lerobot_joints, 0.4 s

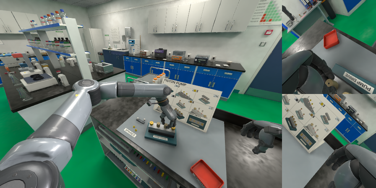R joints 51 103 -43 116 -95 59 -143, 515 -282 225, 0 0 -100, 100 0 0, 57, tips 17 10 124, 27 83 125, 6 84 125, -16 84 121. L joints 86 52 -81 91 124 -64 -62, 561 53 119, 3 8 -100, 32 94 9, 13, tips 16 -30 123, 25 -60 124, 6 -61 124, -13 -42 57. Torso joints 607. Base. Camera 132 36 585, 78 34 -52, 40 -92 0
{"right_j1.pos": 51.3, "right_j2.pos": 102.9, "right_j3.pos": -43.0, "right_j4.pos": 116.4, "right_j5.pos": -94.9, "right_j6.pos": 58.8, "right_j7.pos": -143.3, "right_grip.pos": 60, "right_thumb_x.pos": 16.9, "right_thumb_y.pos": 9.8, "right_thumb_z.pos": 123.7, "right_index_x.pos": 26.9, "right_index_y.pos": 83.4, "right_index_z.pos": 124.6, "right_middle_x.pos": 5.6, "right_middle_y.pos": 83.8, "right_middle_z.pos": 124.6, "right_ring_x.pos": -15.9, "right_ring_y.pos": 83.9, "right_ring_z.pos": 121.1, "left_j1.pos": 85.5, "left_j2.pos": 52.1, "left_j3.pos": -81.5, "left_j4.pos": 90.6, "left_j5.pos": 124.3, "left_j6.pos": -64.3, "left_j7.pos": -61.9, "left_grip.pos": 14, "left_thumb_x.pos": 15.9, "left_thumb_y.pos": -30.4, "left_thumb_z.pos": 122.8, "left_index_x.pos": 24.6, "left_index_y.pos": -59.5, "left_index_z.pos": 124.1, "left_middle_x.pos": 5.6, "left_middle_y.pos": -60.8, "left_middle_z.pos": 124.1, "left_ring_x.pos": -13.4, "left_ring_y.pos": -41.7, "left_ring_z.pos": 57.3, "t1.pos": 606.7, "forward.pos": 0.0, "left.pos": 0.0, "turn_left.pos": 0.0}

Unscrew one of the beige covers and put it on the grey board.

{"right_j1.pos": 51.4, "right_j2.pos": 102.6, "right_j3.pos": -43.0, "right_j4.pos": 116.3, "right_j5.pos": -95.1, "right_j6.pos": 59.0, "right_j7.pos": -143.2, "right_grip.pos": 60, "right_thumb_x.pos": 17.0, "right_thumb_y.pos": 9.6, "right_thumb_z.pos": 123.7, "right_index_x.pos": 27.0, "right_index_y.pos": 83.7, "right_index_z.pos": 124.6, "right_middle_x.pos": 5.6, "right_middle_y.pos": 83.4, "right_middle_z.pos": 124.6, "right_ring_x.pos": -16.0, "right_ring_y.pos": 83.5, "right_ring_z.pos": 121.1, "left_j1.pos": 96.3, "left_j2.pos": 61.4, "left_j3.pos": -99.7, "left_j4.pos": 109.6, "left_j5.pos": 103.2, "left_j6.pos": -35.7, "left_j7.pos": -5.6, "left_grip.pos": 0, "left_thumb_x.pos": 18.3, "left_thumb_y.pos": -48.1, "left_thumb_z.pos": 117.0, "left_index_x.pos": 23.7, "left_index_y.pos": -51.1, "left_index_z.pos": 121.0, "left_middle_x.pos": 5.6, "left_middle_y.pos": -50.8, "left_middle_z.pos": 120.1, "left_ring_x.pos": -13.3, "left_ring_y.pos": -41.7, "left_ring_z.pos": 57.3, "t1.pos": 606.6, "forward.pos": 0.0, "left.pos": 0.0, "turn_left.pos": 0.0}
